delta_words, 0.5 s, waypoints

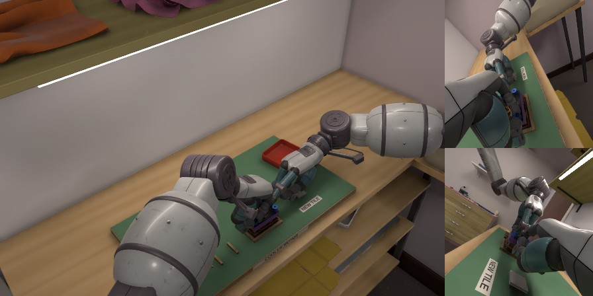R 125 775 732, -47 79 -39, -62 -61 -49, 0, tips 44 95 117, 40 136 150, 8 49 80. L 48 738 628, 0 100 -1, -65 0 -76, 0, tips 22 -44 132, 27 -70 134, 9 -56 79. Base. Camera 799, -2 63 78, 100 3 0

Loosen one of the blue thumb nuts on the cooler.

R right 2 down 11 away 1 tipaway 2 tipright 2t500500500i498474505m500500500 L left 2 away 1 ccw 4t506486493i502513493m500500500 B500500500
